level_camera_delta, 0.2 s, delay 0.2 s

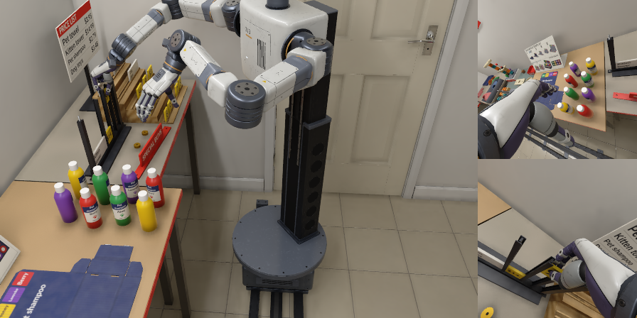R -559 846 1556, -5 100 1, -100 -5 8, 3, tips 15 35 124, 24 53 125, 6 53 125, -10 40 61, -20 38 55. L -267 707 1180, 0 100 0, 86 0 52, 96, tips 15 12 123, 21 -106 124, 4 -106 125, -13 -107 122, -28 -104 102. Base. Camera 1855, -1 61 79, 100 2 0

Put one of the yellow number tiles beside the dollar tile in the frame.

R500500500500500500520t500488499i500514500m500514500r500500501l500500501 L500500500 B500500500
